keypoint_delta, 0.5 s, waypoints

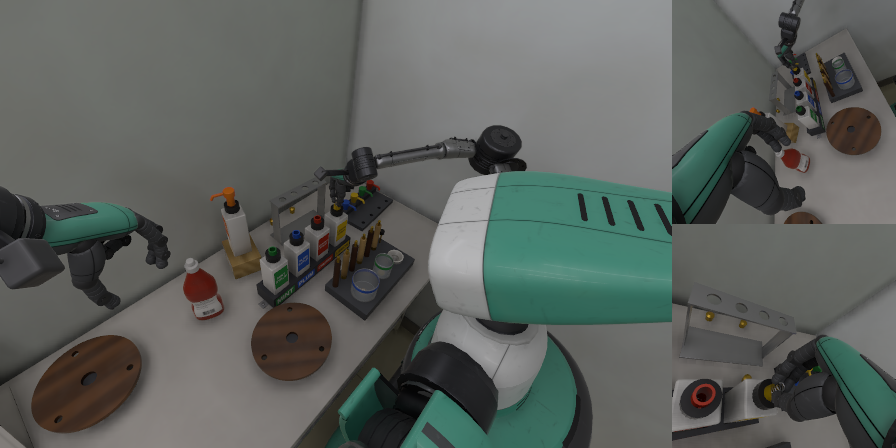R 45 587 716, -1 100 1, -30 -1 95, 4, tips 15 38 124, 24 58 125, 6 55 125, -10 41 59, -22 40 53. L -234 336 237, 0 100 0, -37 0 -93, 53, tips 16 -13 125, 24 -81 126, 7 -81 126, -10 -40 66, -21 -39 60. Base. Camera 800, 5 69 72, 100 -7 0

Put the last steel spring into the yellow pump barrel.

R500500500502500495499500504t500499500i500501500m500501500r500500500l500500500 L500500500499500495502500504t500500500i500499500m500500500r500500500l499500499 B500500500
